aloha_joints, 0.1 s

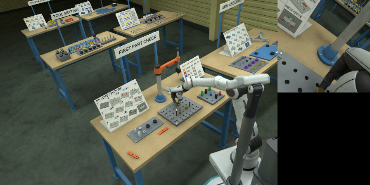R joints -15 17 99 7 32 -27, 682 214 70, 0 4 -100, 92 39 1, 6, tips 22 46 176, 22 83 178, 10 64 89, -15 60 80, -31 59 73. Torso joints 406. Base. Camera -630 732 1211, 81 -13 -57, -25 -96 -14
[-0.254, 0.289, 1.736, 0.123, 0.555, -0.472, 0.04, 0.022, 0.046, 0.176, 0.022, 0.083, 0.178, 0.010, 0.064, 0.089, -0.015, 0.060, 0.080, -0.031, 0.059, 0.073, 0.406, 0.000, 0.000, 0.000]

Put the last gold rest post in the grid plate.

[-0.248, 0.291, 1.750, 0.166, 0.532, -0.501, 0.00, 0.024, 0.063, 0.171, 0.025, 0.065, 0.171, 0.010, 0.064, 0.089, -0.014, 0.060, 0.081, -0.030, 0.059, 0.073, 0.406, 0.000, 0.000, 0.000]
